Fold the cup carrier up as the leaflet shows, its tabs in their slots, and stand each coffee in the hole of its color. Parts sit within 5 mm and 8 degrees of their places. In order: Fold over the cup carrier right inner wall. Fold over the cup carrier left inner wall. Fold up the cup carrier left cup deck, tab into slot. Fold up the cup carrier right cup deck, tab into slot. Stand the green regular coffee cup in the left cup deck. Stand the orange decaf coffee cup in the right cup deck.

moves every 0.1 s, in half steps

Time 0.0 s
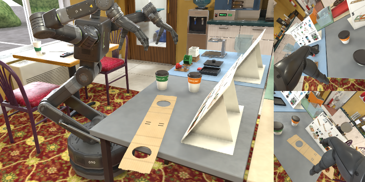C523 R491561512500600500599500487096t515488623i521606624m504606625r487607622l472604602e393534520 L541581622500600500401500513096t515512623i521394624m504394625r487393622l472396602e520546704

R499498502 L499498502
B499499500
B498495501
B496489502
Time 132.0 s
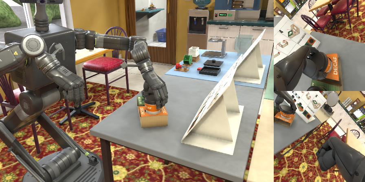C523 R443588430500600500596500472000t521544581i518547624m506543575r490540566l478539560e350563407 L511618487499600498444501583068t515493624i521410625m504410625r488415621l472412609e496575587

L499512502
hold
hold
L499498502t502485499i499511500m501504500
Lt501495500i499504500m500501500
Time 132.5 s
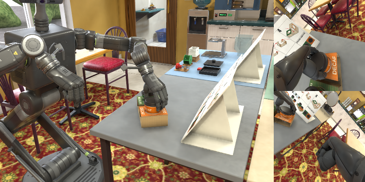C523 R443588430500600500596500472000t521544581i518547624m506543575r490540566l478539560e350563407 L511620486499600498444501583068t515493624i521410625m504410625r488415621l472413609e496576587

Lt500501500i500499500m500499500r500499500
L498498504i500499500r500498500l500498500
Lt499501500i500498500m500498500r500497500l500499500
Lt500502500i500498500m500497500r500497500l500497499
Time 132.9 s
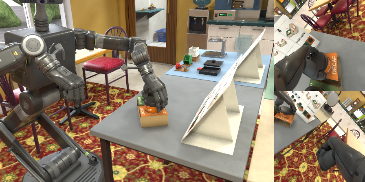C523 R443588430500600500596500472000t521544581i518547624m506543575r490540566l478539560e350563407 L511620487500600498444501583073t515495624i521407625m504408625r488413621l472411609e496576587

Lt500507500i500495500m500494500r500493500l500494498
Lt500512500i500489500m500490500r500486500l500489495
L499498502t500511500i500492500m500491500r500487500l500490495
Lm500495500
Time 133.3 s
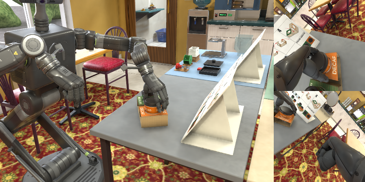C523 R443588430500600500596500472000t521544581i518547624m506543575r490540566l478539560e350563407 L511620487500600498444501583095t515508624i521397625m504398625r488399622l473403606e496576587

hold
hold
L498496504
L498478504
L499456502
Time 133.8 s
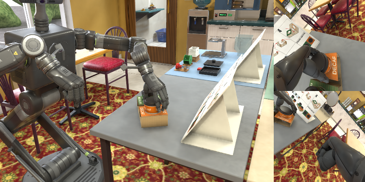C523 R443588430500600500596500472000t521544581i518547624m506543575r490540566l478539560e350563407 L510619487499600498444501583095t515509624i521400626m504398625r488398622l473402605e496575587

L499436502i499497499
L498428504t500503499i500493498m500497500r500496500l499494497
L498416519t500504499m500496500e505456509
L498412539
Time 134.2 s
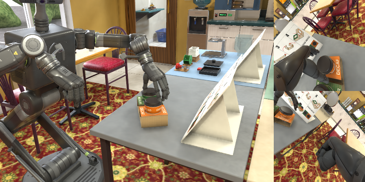C523 R443588430500600500596500472000t521544581i518547624m506543575r490540566l478539560e350564407 L510606487500600498444501583096t515511623i521396625m504395625r487394622l472398603e497569587

L497424571r500499500
L494440596
L493452609
L494454607
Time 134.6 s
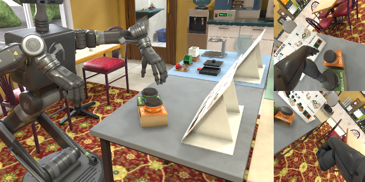C523 R443588430500600500596500472000t521544581i518547624m506543575r490540566l478539560e350564407 L510593504500600498443502582096t515512623i521394624m504394625r487393622l472396602e495564602

L495464585
L495474561
L497486531
L499494513
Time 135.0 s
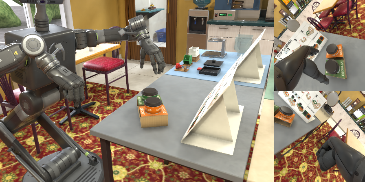C523 R443588430500600500596500472000t521544581i518547624m506543575r490540566l478539560e350564407 L509588517500600498444502582096t515512623i521394624m504394625r487393622l472396602e492562613

hold
hold
hold
hold
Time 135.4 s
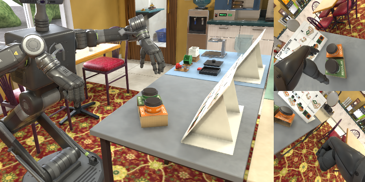C523 R443588430500600500596500472000t521544581i518547624m506543575r490540566l478539560e350564407 L509588517499600498444501583096t515512623i521394624m504394625r487393622l472396602e492562613

hold
hold
hold
hold
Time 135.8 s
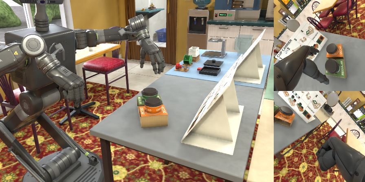C523 R443588430500600500596500472000t521544581i518547624m506543575r490540566l478539560e350564407 L509588517499600498444501583096t515512623i521394624m504394625r487393622l472396602e492562613

hold
hold
hold
hold
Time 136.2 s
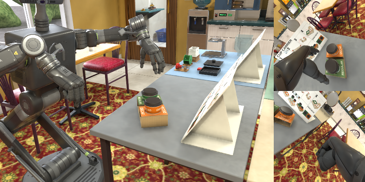C523 R443588430500600500596500472000t521544581i518547624m506543575r490540566l478539560e350564407 L509588517499600498443501582096t515512623i521394624m504394625r487393622l472396602e492562613

done
